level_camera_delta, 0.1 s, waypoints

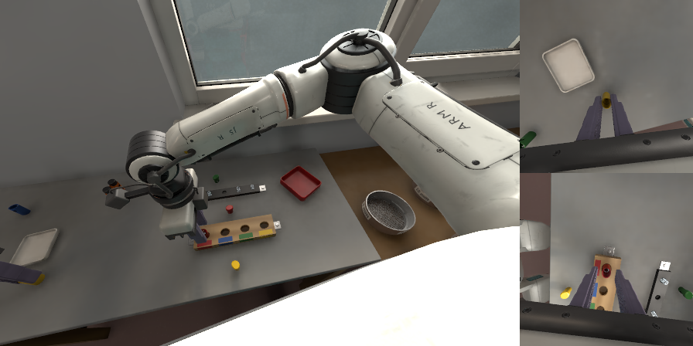R -150 433 176, 0 100 0, -18 0 98, 36. L -537 455 76, 0 100 0, 100 0 3, 18. Base. Camera 492, 0 76 65, 100 0 0

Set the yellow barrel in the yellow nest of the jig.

R503471504499499501500 L503471501500500500495 B500500500
